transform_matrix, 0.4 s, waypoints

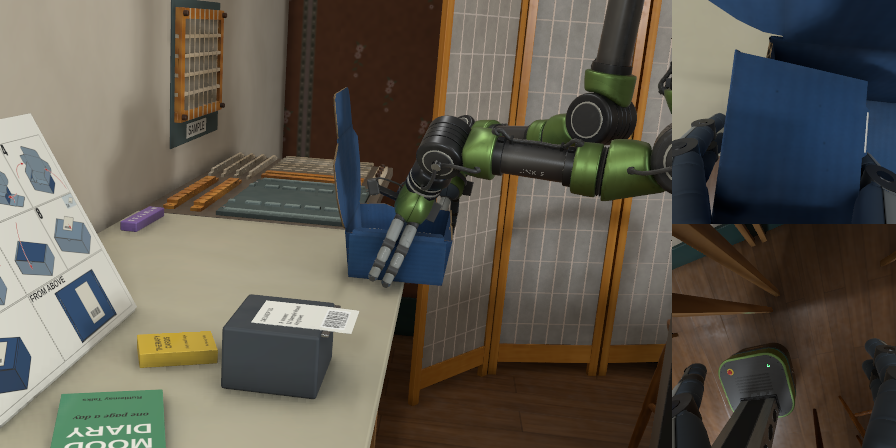R 376 -365 765, 13 11 -98, -15 -98 -13, 126, tips 0 -90 136, 12 88 138, -12 89 138. L 464 88 821, 36 7 -93, 4 -100 -6, 121, tips 0 70 145, 12 -69 147, -12 -69 147. Base. Camera 377 1386 1209, 13 -96 -24, -99 -14 6
right matrix: 0.980 -0.148 0.133 0.376 -0.163 -0.980 0.112 -0.365 0.114 -0.132 -0.985 0.765; gripper: 0.126; thumb: 0.000 -0.090 0.136; index: 0.012 0.088 0.138; middle: -0.012 0.089 0.138
left matrix: 0.932 0.044 0.360 0.464 0.021 -0.997 0.067 0.088 0.362 -0.055 -0.931 0.821; gripper: 0.121; thumb: 0.000 0.070 0.145; index: 0.012 -0.069 0.147; middle: -0.012 -0.069 0.147
base: 0.000 0.000 0.000

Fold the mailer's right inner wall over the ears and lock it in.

right matrix: 0.966 -0.048 0.255 0.401 -0.096 -0.979 0.178 -0.344 0.241 -0.196 -0.951 0.831; thumb: 0.000 -0.072 0.145; index: 0.012 0.070 0.147; middle: -0.012 0.070 0.147
left matrix: 0.934 0.046 0.355 0.462 0.013 -0.995 0.094 0.088 0.358 -0.083 -0.930 0.813; thumb: 0.000 0.070 0.146; index: 0.012 -0.069 0.146; middle: -0.012 -0.067 0.147
